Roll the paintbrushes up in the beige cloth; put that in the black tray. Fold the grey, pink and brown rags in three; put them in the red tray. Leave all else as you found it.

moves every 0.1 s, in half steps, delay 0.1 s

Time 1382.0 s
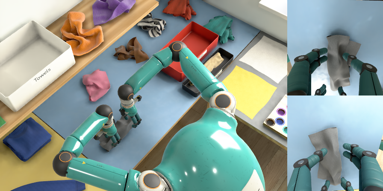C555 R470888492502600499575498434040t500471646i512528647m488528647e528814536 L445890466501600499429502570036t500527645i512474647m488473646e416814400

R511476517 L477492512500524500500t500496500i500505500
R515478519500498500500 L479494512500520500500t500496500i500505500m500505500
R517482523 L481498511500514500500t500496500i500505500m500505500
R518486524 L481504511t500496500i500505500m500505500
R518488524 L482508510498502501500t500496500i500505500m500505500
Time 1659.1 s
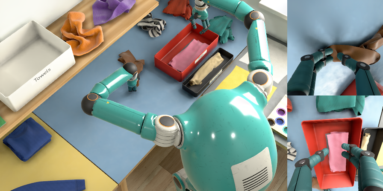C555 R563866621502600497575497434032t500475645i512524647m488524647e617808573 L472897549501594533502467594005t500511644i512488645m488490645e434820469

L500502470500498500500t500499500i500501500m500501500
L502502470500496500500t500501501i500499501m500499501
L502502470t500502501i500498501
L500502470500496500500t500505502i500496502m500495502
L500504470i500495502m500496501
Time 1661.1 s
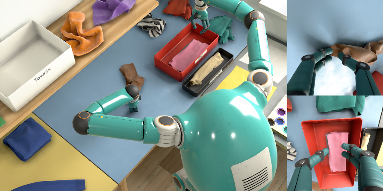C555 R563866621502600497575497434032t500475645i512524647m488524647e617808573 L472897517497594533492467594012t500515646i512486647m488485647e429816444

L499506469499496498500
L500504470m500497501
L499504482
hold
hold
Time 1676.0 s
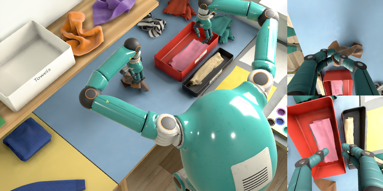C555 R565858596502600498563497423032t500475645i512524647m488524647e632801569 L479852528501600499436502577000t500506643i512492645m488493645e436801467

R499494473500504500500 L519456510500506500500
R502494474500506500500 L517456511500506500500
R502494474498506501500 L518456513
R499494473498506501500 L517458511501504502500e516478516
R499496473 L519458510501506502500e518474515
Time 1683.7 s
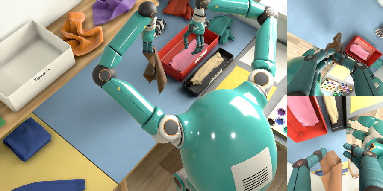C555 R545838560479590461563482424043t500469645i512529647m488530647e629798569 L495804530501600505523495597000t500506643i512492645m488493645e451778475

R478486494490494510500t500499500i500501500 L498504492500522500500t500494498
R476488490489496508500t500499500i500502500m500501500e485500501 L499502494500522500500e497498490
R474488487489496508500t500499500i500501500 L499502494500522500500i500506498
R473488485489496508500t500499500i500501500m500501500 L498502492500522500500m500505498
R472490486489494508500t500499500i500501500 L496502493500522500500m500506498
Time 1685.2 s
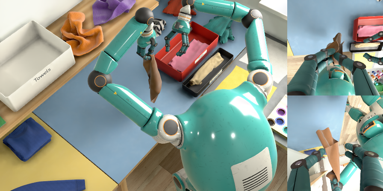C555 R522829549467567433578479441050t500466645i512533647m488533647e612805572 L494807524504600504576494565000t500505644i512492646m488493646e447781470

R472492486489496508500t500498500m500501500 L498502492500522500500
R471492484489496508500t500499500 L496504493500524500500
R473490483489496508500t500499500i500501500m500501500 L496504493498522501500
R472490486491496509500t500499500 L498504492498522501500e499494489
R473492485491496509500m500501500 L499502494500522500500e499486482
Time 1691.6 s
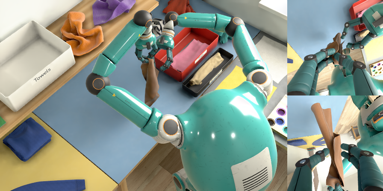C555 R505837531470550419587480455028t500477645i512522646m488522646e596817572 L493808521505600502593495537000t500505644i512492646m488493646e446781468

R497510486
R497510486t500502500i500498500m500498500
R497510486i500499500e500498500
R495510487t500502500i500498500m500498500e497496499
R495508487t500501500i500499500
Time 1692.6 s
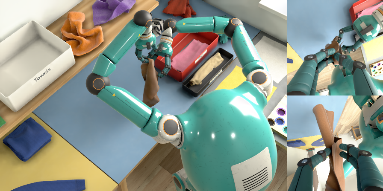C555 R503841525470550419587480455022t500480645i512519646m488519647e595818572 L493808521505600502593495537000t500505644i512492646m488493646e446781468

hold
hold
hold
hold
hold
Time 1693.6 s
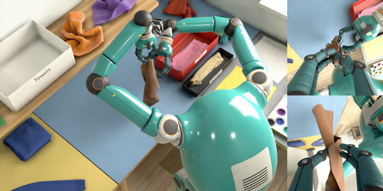C555 R503841525470550419587480455023t500479646i512519646m488519647e595818572 L493808521505600502593495537000t500505644i512492646m488493646e446781468

hold
hold
hold
hold
hold
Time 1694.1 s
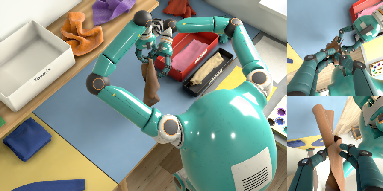C555 R503841525470550419587480455023t500479646i512519646m488519647e595818572 L493808521505600502593495537000t500505644i512492646m488493646e446781468

hold
Rt500502499m500498499
Rt500505498i500497499m500495498
Rt500501499i500501500m500499499
Rt500504499i500498499m500497499
Rt500507498i500495499m500495499
Rt500509497i500493498m500493498
Rt500507497m500494498
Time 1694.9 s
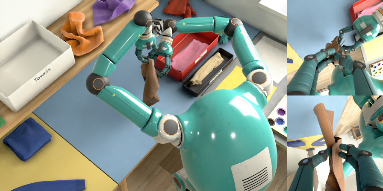C555 R503841525470550419587480455011t500487643i512516645m488513645e595818572 L493808521505600502593495537000t500505644i512492646m488493646e446781468

Rt500495502i500503501m500503501
Rt500497502i500502501m500502501
Ri500501501
Rt500504499i500497500m500497500
Rt500499501i500500501m500501501
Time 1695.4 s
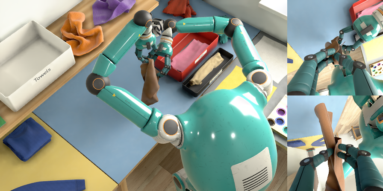C555 R503841525470550419587480455010t500487644i512515645m488512645e595818572 L493808521505600502593495537000t500505644i512492646m488493646e446781468

Ri500501501
Rt500502500i500498500m500498500
Rt500508497i500494498m500494498
Rt500498501i500501501m500501501
Rt500498501i500501501m500501501
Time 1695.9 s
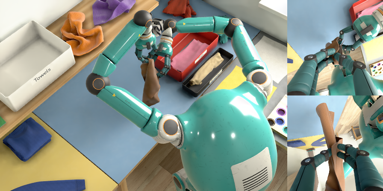C555 R503841525470550419587480455002t500491643i512511645m488509645e595818572 L493808521505600502593495537000t500505644i512492646m488493646e446781468

Rt500500501i500499500m500499500
Rt500498501i500500501m500502500
hold
Rt500497501m500503501
hold
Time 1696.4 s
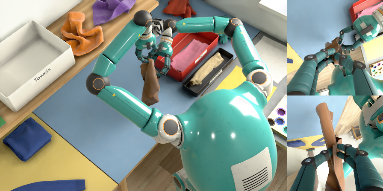C555 R503841525470550419587480455008t500487645i512513647m488512646e595818572 L493808521505600502593495537000t500505644i512492646m488493646e446781468

hold
hold
Ri500500499
hold
hold
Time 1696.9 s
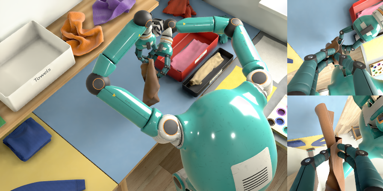C555 R503841525470550419587480455010t500486645i512513647m488513647e595818572 L493808521505600502593495537000t500505644i512492646m488493646e446781468

hold
hold
hold
hold
hold
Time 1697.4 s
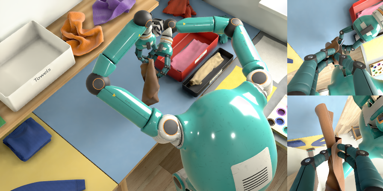C555 R503841525470550419587480455010t500486645i512513646m488513647e595818572 L493808521505600502593495537000t500505644i512492646m488493646e446781468

hold
hold
hold
hold
hold
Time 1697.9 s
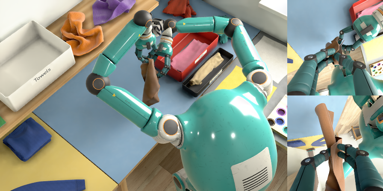C555 R503841525470550419587480455010t500486645i512513646m488513647e595818572 L493808521505600502593495537000t500505644i512492646m488493646e446781468

hold
hold
Rt500505500i500496500m500495500
hold
Rt500505500i500496500m500495500
Rt500505500i500496500m500495500
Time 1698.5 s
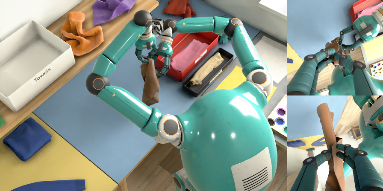C555 R503841525470550419587480455001t500491645i512510646m488509647e595818572 L493808521505600502593495537000t500505644i512492646m488493646e446781468

Rt500505500i500496500m500495500
Rt500505500i500496500m500494500
Rt500505499i500495500m500494499
Rt500505499i500495500m500494499
Rt500502499i500494500
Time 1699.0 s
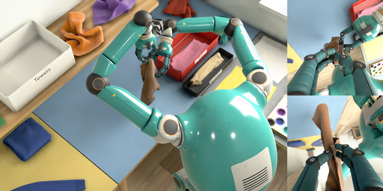C555 R503841525470550419587480455000t500494647i512507648m488506648e595818572 L493808521505600502593495537000t500505644i512492646m488493646e446781468

Rt500504498i500497498
Rt500509496i500493497m500492497
Rt500514494i500491495m500489495
Rt500515493i500489495m500488494
hold
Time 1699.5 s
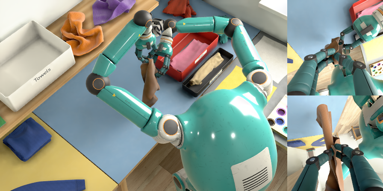C555 R503841525470550419587480455000t500495646i512506647m488505648e595818572 L493808521505600502593495537000t500505644i512492646m488493646e446781468

hold
hold
hold
hold
hold
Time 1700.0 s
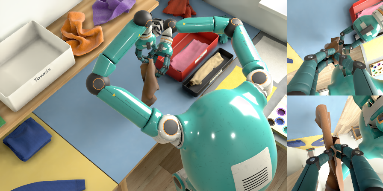C555 R503841525470550419587480455000t500495646i512505647m488504648e595818572 L493808521505600502593495537000t500505644i512492646m488493646e446781468

hold
hold
hold
hold
hold
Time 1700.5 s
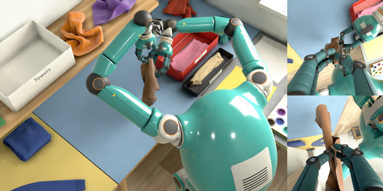C555 R503841525470550419587480455000t500495646i512505647m488504648e595818572 L493808521505600502593495537000t500505644i512492646m488493646e446781468

hold
R498498501502500499500 L497502499500494500500
R499496503505500497500 L495502498500488500500
R497494504509502495500 L491504496500480500500
R496490505513502495500 L490506494498476501500
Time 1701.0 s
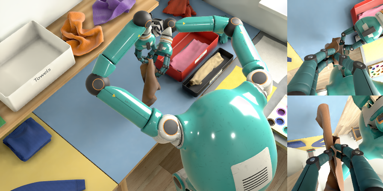C555 R503840525471553421587479454000t500495646i512505647m488504648e594815572 L492809520505600502589495544000t500505644i512492646m488493646e445781466

R496490505513502495500 L489506492497474499500
R496490505512500493500 L489506492497472499500
R494492506512500493500 L487508493498472501500
R495490503512502493500 L488508495498474501500
R496490505513502495500 L490506494500474500500
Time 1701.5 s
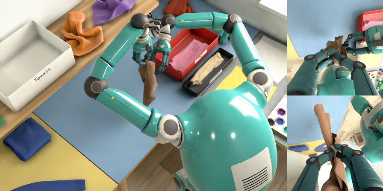C555 R502838527473564428585480451000t500495646i512505647m488504648e591808570 L489811518504600501576496565000t500505644i512492646m488493646e444781463

R496492505513500495500 L490506494500472500500
R496492505512500493500 L487506493498472501500
R496490505512502493500 L487508493497474499500
R496490505513502495500 L490506494499474498500e496498484
R496492505513502495500 L490506494500472500500e498496483
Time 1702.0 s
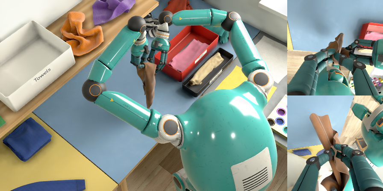C555 R501835529476573436583482448000t500495646i512505647m488504648e589802568 L486813517504600501557497582000t500505644i512492646m488493646e442782460

R496492505512502493500 L490506494498472501500e497498486
R496492505512500493500 L488508495498474501500
R495490503512500493500 L487508493498474501500
R494492506512502493500 L487506493498472501500
R496490505513502495500 L490506494499472498500
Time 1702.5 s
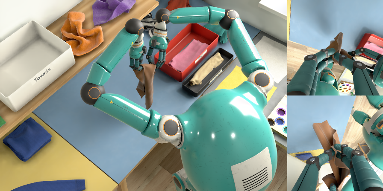C555 R500833530480581446582483445000t500495646i512505647m488504648e585796564 L482815515503600501533498594000t500505644i512493646m488493646e442782457

R496492505513500495500 L490506494499474498500
R496492505513500495500 L487508493498474501500
R496492505512502493500 L487506493498472501500
R496490505512502493500 L490506494498472501500
R496490505512502493500 L490506494500474500500
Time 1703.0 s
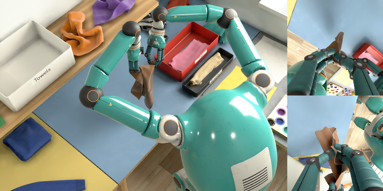C555 R499831532484588456580485442000t500495646i512505647m488504648e581790561 L479816513502600500508500600000t500505644i512493646m488493646e440783454

R495492503513502495500 L488508495500474500500
R495492503513500495500 L487508493497472499500
R496492505512500493500 L488506495497472499500
R494492506512502493500 L488506495498474501500e500496487
R496492505513502495500 L490506494500474500500
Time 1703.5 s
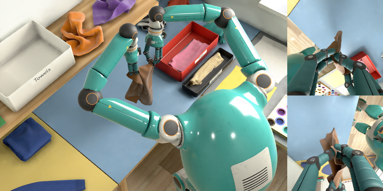C555 R497829533489594466579488439000t500495646i512505647m488504648e577786556 L476818512502600499483501599000t500505644i512493646m488493646e440783451

R496490505513500495500 L489506492500472500500
R496490505512500493500 L487508493498472501500
R495492503512502493500 L488508495498474501500
R496492505513502495500 L488506495497474499500
R496492505513500495500 L489506492499474498500
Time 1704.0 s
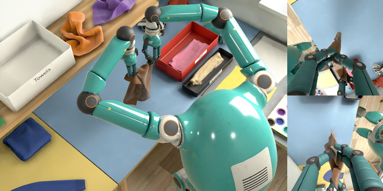C555 R496826535493597478577491437000t500495646i512505647m488504648e573782551 L473820510502600499459502591000t500505644i512493646m488493646e439784448

R496492505512500493500 L489506492500472500500
R496492505514502492500 L487508493498472501500
R493492504515502494500 L488508495498474501500
R494492506513502495500 L488506495498474501500
R496494505512502493500 L490506494498472501500
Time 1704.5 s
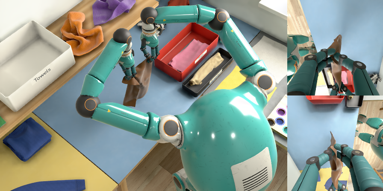C555 R495824537499600491576495435000t500495646i512505647m488504648e569778546 L470822508502600498435503576000t500505644i512493646m488493646e438785445

R496492505512500493500 L490506494500474500500
R496494502509500495500 L491506496500480500500
R498496501507500496500 L494504497499484498500
L497502499
R498500501 L497500499500498500500
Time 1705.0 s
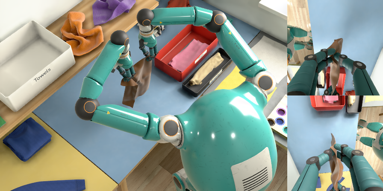C555 R494823537503600498576496435000t500495646i512505647m488504648e566777542 L468823507503600498425504566000t500505644i512493646m488493646e437786443

hold
hold
hold
hold
hold
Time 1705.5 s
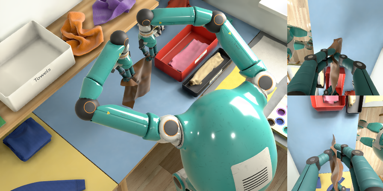C555 R494823537503600498576496435000t500495646i512505647m488504648e565777542 L468823507503600498425503566000t500505644i512493646m488493646e437786443

hold
hold
hold
hold
hold
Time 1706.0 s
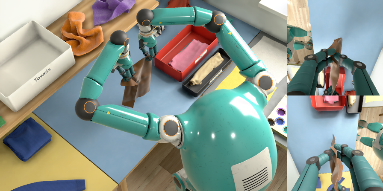C555 R494823537503600498576496435000t500495646i512505647m488504648e565777542 L468823507503600498425503566000t500505644i512493646m488493646e437786443

hold
hold
hold
R501500502 L501500502
R504500503500502500500 L505500504 B500500501
R508500507 L507500508 B499501504
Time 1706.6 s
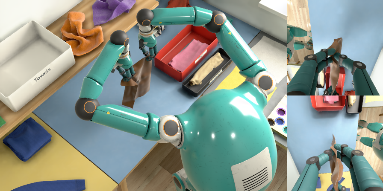C555 R494823538503600498575496435000t500495646i512505647m488504648e566777542 L468823507503600498425503566000t500505644i512493646m488493646e437786443

R510500510500502500500 L508500511500502500500 B499502506
R514500513500504500500 L510500515500504500500e507488512 B499503508
R516500516500504500500 L513500520500504500500 B499504510
R520500521500504500500 L516500525500504500500 B498505512
R524498523500506500500 L518500529500506500500 B498505514
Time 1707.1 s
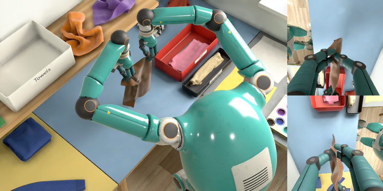C555 R494823538503600498576496435000t500495646i512505647m488504648e566777544 L468823507503600498424503565000t500505644i512493646m488493646e438784442

R528498526500506500500 L522500531500508500500 B497505516
R531500528500506500500 L525500534500508500500 B497506518
R535500531500508500500 L527500537500506500500 B497506519
R535500531500508500500 L527500540502508499500 B497507520
R537500534500508500500e538492520 L527500542502508499500 B497507521
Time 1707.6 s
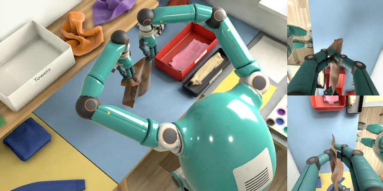C555 R494823538502600498576497435000t500495646i512505647m488504648e566776547 L468823507503600498425504566000t500505644i512493646m488493646e439781442

R538500536500510500500 L530498543500508500500 B497508522
R541498537500510500500 L532498546500508500500 B496508523
R542500539500510500500 L532500546500510500500 B496508524
R542500539500508500500 L532500546501510502500 B496508524
R540500540499508498500 L533500548503510501500e523490547 B496508524
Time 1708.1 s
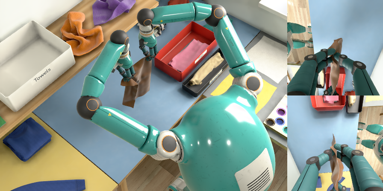C555 R494823537502600498576497435000t500495646i512505647m488504648e566775549 L468823507502600498424503565000t500505644i512493646m488493646e441780440

R540500540501510497500 L532502546502508499500e523490547 B496508523
R541500537502510499500 L531500545500508500500 B497508523
R540500535500508500500 L531500545500510500500 B497508523
R538500536500508500500 L529502545500510500500 B497508522
R537498534500508500500 L527500542500508500500 B497507521
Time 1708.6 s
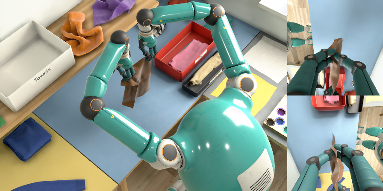C555 R494823537503600498576496435000t500495646i512505647m488504648e564776551 L468823507503600498424503565000t500505644i512493646m488493646e444778438

R536498533500508500500 L527498537502506499500 B497507520
R533500532500508500500 L526500536502506499500 B497507519
R529500528500506500500 L523500533500508500500 B497506517
R524500523500506500500e529498507 L519500531500506500500 B497505516
R524500523500506500500 L520500528500504500500 B498505514
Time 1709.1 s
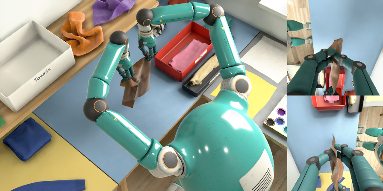C555 R494823537502600498576497435000t500495646i512505647m488504648e564777552 L467823507503600498424504565000t500505644i512493646m488493646e448779437

R522498520 L517500523501504502500 B498504512
R516500516501504497500 L512500518501504502500 B499503509
R511502512 L509500516500504500500 B499502507
R508500510500502500500 L507500512 B499502505
R506500506 B499501504
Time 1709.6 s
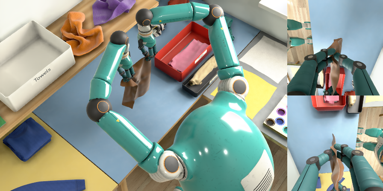C555 R494823537503600498576496435000t500495646i512505647m488504648e564777551 L468823507503600498424503565000t500505644i512493646m488493646e450779436

L503500501
hold
hold
hold
hold
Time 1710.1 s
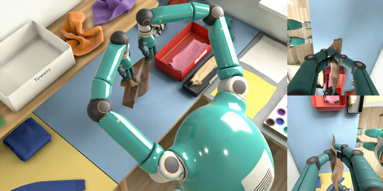C555 R494823537503600498576496435000t500495646i512505647m488504648e564777552 L468823506502600498424503565000t500505644i512493646m488493646e450779436

hold
hold
R496502500 L493500499
R489502501 L486502499
R483504502 L478504498
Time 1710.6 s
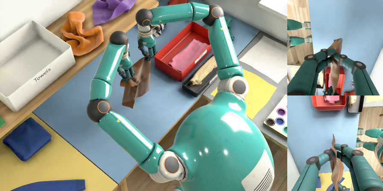C555 R492823537503600498576496435000t500495646i512505647m488504648e563777551 L466823506502600498424503565000t500505644i512493646m488493646e450779436

R480504504 L471504497
R478504505 L469504497
R477504504500502500500 L469504497500502500500
R477504504 L470504496
R478506505 L469506497
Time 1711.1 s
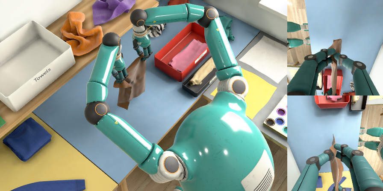C555 R486824538503600498576496435000t500495646i512505647m488504648e557778550 L458825505503600498424503565000t500505644i512493646m488493646e447781434

R478506505 L469506497
R479506507 L470504496
R485504506 L475502496m500507497
R489502506501502502500 L479502495
L487502498
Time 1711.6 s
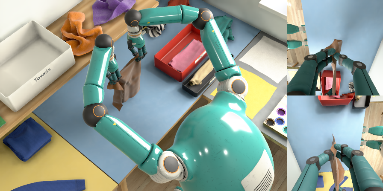C555 R481825539503600498576496435000t500495646i512505647m488504648e552779548 L452826505503600498425503565000t500505644i512493646m488492647e446782433

L494502497
hold
hold
hold
hold
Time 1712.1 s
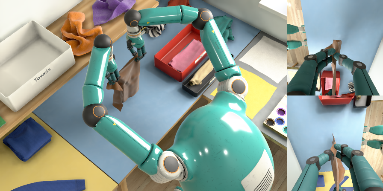C555 R481825539502600498576497435000t500495646i512505647m488504648e552779548 L451826505503600498424503565000t500505644i512493646m488492647e446783433

hold
hold
hold
hold
hold
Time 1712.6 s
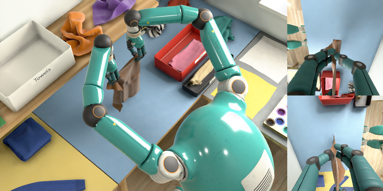C555 R481825539502600498576497435000t500495646i512505647m488504648e552779548 L451826505503600498424503565000t500505644i512493646m488492647e446783433

hold
hold
R498504505 L493506499
R494510506 L489510501
R490518508 L489518504
R493522508 L490522508
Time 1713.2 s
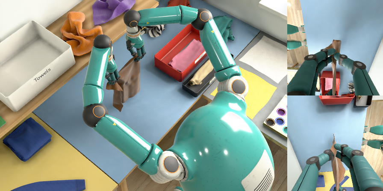C555 R480827539502600498576497435000t500495646i512505647m488504648e551780548 L450827505503600498425503566000t500505644i512493646m488492647e445784434

R500524509 L496524509
R508524510 L505524509
R515524510 L513524507
R522524511 L519524506
R525522509 L523522505
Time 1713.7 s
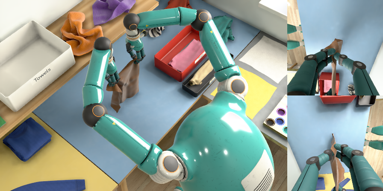C555 R481833541502600498576497435000t500495646i512505647m488504648e553782551 L451833508503600498424503565000t500505644i512493646m488492647e445786436

R527518508 L525520504
R527518508 L525518504
R529518507 L525518504
R528518505 L525518500
R528518501499500498500 L523520496
